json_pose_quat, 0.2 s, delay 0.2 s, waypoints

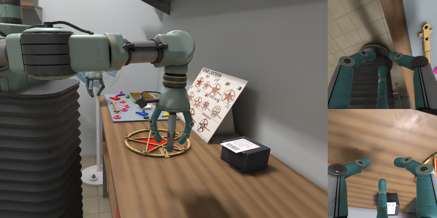R 587 -267 150, 0 0 -100, 0 100 0, 53, tips 0 -35 147, 30 17 147, -30 17 147. L 147 511 72, 0 0 -100, 88 47 0, 31, tips 0 24 147, 20 -12 147, -20 -12 147. Base. Camera 573 -885 418, -1 96 -28, 100 3 6
{"right": {"position": [0.587, -0.267, 0.150], "rotation": [0.002, 0.000, -1.000, 0.001], "gripper": 0.053, "thumb": [0.000, -0.035, 0.147], "index": [0.030, 0.017, 0.147], "middle": [-0.030, 0.017, 0.147]}, "left": {"position": [0.147, 0.511, 0.072], "rotation": [0.001, -0.516, -0.857, 0.001], "gripper": 0.031, "thumb": [0.000, 0.024, 0.147], "index": [0.020, -0.012, 0.147], "middle": [-0.020, -0.012, 0.147]}, "base": [0.000, 0.000, 0.000]}

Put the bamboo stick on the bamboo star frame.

{"right": {"position": [0.586, -0.268, 0.150], "rotation": [0.001, 0.000, -1.000, 0.000], "gripper": 0.054, "index": [0.030, 0.018, 0.147], "middle": [-0.030, 0.018, 0.147]}, "left": {"rotation": [0.000, -0.517, -0.856, 0.000], "gripper": 0.032, "index": [0.021, -0.012, 0.147], "middle": [-0.021, -0.012, 0.147]}, "base": [0.039, -0.001, -0.138]}
